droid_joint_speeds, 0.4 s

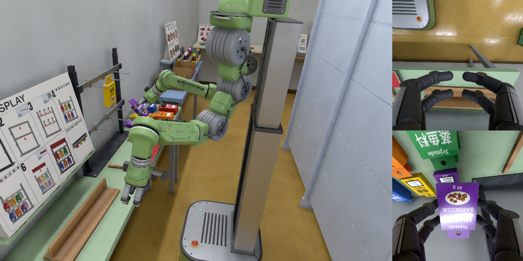R joints -9 -35 50 91 10 -81 -49, 525 -179 135, 64 -11 -76, 14 99 -3, 65, tips 18 -40 146, 18 41 146, -18 41 146, -18 -40 146. L joints 55 -24 55 80 57 -133 -94, 321 482 112, 17 0 -99, 0 100 0, 15, tips 18 15 130, 18 -15 131, -18 -15 131, -18 16 131. Torso joints 737. Base. Camera 75 1075 698, 9 -88 -47, -99 -14 6

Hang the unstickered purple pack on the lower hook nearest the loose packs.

[-0.43, -0.27, -0.41, 0.36, -1.17, 0.88, 0.66, 0.60, 0.000, 0.000, 0.000, 0.000, 0.000, 0.000, 0.000, 0.000, 0.000, 0.000, 0.000, 0.000, 0.00, 0.00, 0.00, 0.00, 0.00, 0.00, 0.00, 0.89, 0.000, 0.000, 0.000, 0.000, 0.000, 0.000, 0.000, 0.000, 0.000, 0.000, 0.000, 0.000, 0.000, 0.000, 0.000, 0.000]
